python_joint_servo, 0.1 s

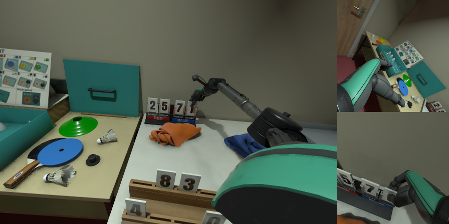R joints 55 72 -34 52 74 -52 26, 555 -691 150, 27 22 -94, 69 -73 3, 10, tips 15 32 125, 24 57 126, 7 58 125, -10 41 59, -21 41 53. L joints 13 25 44 123 77 -82 56, 454 356 319, 42 -88 -22, -89 -45 10, 96, tips 15 12 123, 21 -106 124, 4 -106 125, -13 -107 122, -28 -104 102. Torso joints 245. Base. Head -42 26. Camera 124 -62 521, 61 -61 -51, -67 -74 8
right.servo_j([0.953, 1.258, -0.588, 0.911, 1.298, -0.899, 0.445])
right.gripper.move(0.010)
right.move_thumb(0.015, 0.032, 0.125)
right.move_index(0.024, 0.057, 0.126)
right.move_middle(0.007, 0.058, 0.125)
right.move_ring(-0.010, 0.041, 0.059)
right.move_little(-0.021, 0.041, 0.053)
left.servo_j([0.230, 0.442, 0.774, 2.147, 1.350, -1.439, 0.986])
left.gripper.move(0.096)
left.move_thumb(0.015, 0.012, 0.123)
left.move_index(0.021, -0.106, 0.124)
left.move_middle(0.004, -0.106, 0.125)
left.move_ring(-0.013, -0.107, 0.122)
left.move_little(-0.028, -0.104, 0.102)
torso.move(0.245)
base.move(0.000, 0.000, 0.000)
head.move(-0.740, 0.449)

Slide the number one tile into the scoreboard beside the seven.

right.servo_j([0.962, 1.258, -0.587, 0.911, 1.293, -0.908, 0.445])
right.gripper.move(0.018)
right.move_thumb(0.015, 0.030, 0.125)
right.move_index(0.024, 0.062, 0.126)
right.move_middle(0.007, 0.062, 0.125)
right.move_ring(-0.010, 0.041, 0.063)
right.move_little(-0.021, 0.040, 0.057)
